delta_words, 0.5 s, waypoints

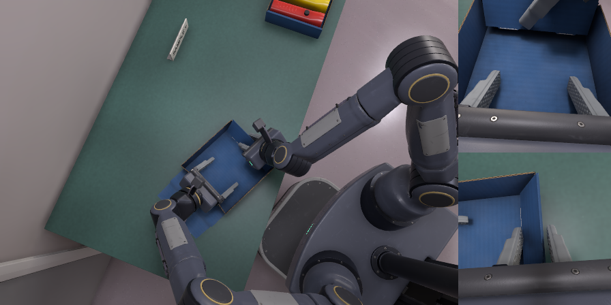R 46 936 213, -42 82 38, 72 5 69, 32. L -30 955 121, 59 59 55, 68 0 -73, 91. Base. Camera 972, -1 98 19, 100 1 0

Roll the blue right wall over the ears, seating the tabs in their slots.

R left 12 down 16 away 17 tipright 4 close 1 L down 6 near 1 tipright 1 open 1 B500500500
